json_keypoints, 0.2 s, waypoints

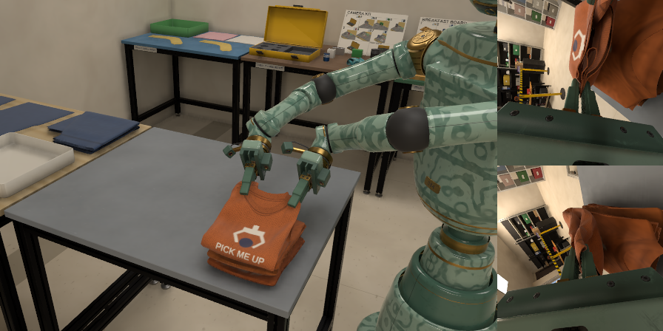R 628 -71 135, 42 77 -48, -31 -37 -87, 7. L 530 4 134, 64 59 -49, -31 -38 -87, 6. Base. Camera 875 831 686, -24 -86 -45, -97 26 3
{"right": {"points": [577.6, -163.0, 192.9, 632.6, -65.6, 147.3, 624.2, -75.8, 123.5]}, "left": {"points": [452.9, -67.2, 191.9, 526.0, -1.1, 122.1, 534.1, 9.0, 145.2]}, "base": [0.0, 0.0, 0.000]}

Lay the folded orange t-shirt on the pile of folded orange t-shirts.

{"right": {"points": [565.7, -176.5, 169.8, 622.6, -78.3, 128.8, 615.4, -86.9, 106.1]}, "left": {"points": [442.7, -81.0, 169.2, 517.5, -14.1, 102.0, 525.2, -4.5, 125.3]}, "base": [-0.2, 0.0, 0.000]}
